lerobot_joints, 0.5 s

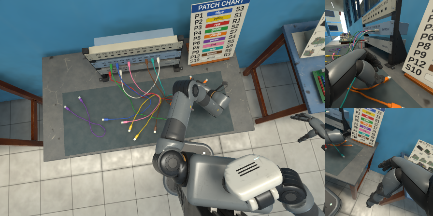R joints -53 50 52 138 97 -69 -4, 310 -419 224, -7 29 -95, 98 18 -2, 96, tips 17 -13 122, 29 106 123, 6 107 125, -18 107 121. L joints 90 12 -127 91 64 -99 -151, 564 88 68, 65 24 -72, 3 -96 -29, 20, tips 17 -29 124, 25 -65 125, 6 -65 125, -13 -40 67. Torso joints 680. Base. Camera 129 238 1196, 21 3 -98, 11 -99 0
{"right_j1.pos": -52.7, "right_j2.pos": 50.3, "right_j3.pos": 52.5, "right_j4.pos": 138.3, "right_j5.pos": 96.7, "right_j6.pos": -69.3, "right_j7.pos": -3.6, "right_grip.pos": 100, "right_thumb_x.pos": 16.9, "right_thumb_y.pos": -12.8, "right_thumb_z.pos": 121.9, "right_index_x.pos": 29.1, "right_index_y.pos": 106.1, "right_index_z.pos": 123.5, "right_middle_x.pos": 5.6, "right_middle_y.pos": 107.1, "right_middle_z.pos": 124.6, "right_ring_x.pos": -18.0, "right_ring_y.pos": 106.9, "right_ring_z.pos": 121.0, "left_j1.pos": 90.5, "left_j2.pos": 11.9, "left_j3.pos": -127.0, "left_j4.pos": 91.2, "left_j5.pos": 63.9, "left_j6.pos": -99.4, "left_j7.pos": -150.8, "left_grip.pos": 21, "left_thumb_x.pos": 16.8, "left_thumb_y.pos": -29.0, "left_thumb_z.pos": 123.7, "left_index_x.pos": 25.1, "left_index_y.pos": -65.1, "left_index_z.pos": 124.7, "left_middle_x.pos": 5.6, "left_middle_y.pos": -65.5, "left_middle_z.pos": 124.7, "left_ring_x.pos": -13.1, "left_ring_y.pos": -40.0, "left_ring_z.pos": 66.6, "t1.pos": 680.3, "forward.pos": 0.0, "left.pos": 0.0, "turn_left.pos": 0.0}

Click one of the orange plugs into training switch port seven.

{"right_j1.pos": -52.7, "right_j2.pos": 50.3, "right_j3.pos": 52.0, "right_j4.pos": 138.2, "right_j5.pos": 96.4, "right_j6.pos": -69.0, "right_j7.pos": -3.8, "right_grip.pos": 100, "right_thumb_x.pos": 16.8, "right_thumb_y.pos": -12.7, "right_thumb_z.pos": 121.9, "right_index_x.pos": 29.1, "right_index_y.pos": 105.9, "right_index_z.pos": 123.5, "right_middle_x.pos": 5.6, "right_middle_y.pos": 107.0, "right_middle_z.pos": 124.6, "right_ring_x.pos": -18.0, "right_ring_y.pos": 106.8, "right_ring_z.pos": 121.1, "left_j1.pos": 89.4, "left_j2.pos": 11.8, "left_j3.pos": -127.3, "left_j4.pos": 89.9, "left_j5.pos": 62.7, "left_j6.pos": -98.8, "left_j7.pos": -151.3, "left_grip.pos": 20, "left_thumb_x.pos": 17.0, "left_thumb_y.pos": -28.8, "left_thumb_z.pos": 123.8, "left_index_x.pos": 25.4, "left_index_y.pos": -65.4, "left_index_z.pos": 124.8, "left_middle_x.pos": 5.6, "left_middle_y.pos": -65.3, "left_middle_z.pos": 124.6, "left_ring_x.pos": -13.2, "left_ring_y.pos": -40.0, "left_ring_z.pos": 66.1, "t1.pos": 682.7, "forward.pos": 0.0, "left.pos": 0.0, "turn_left.pos": 0.0}
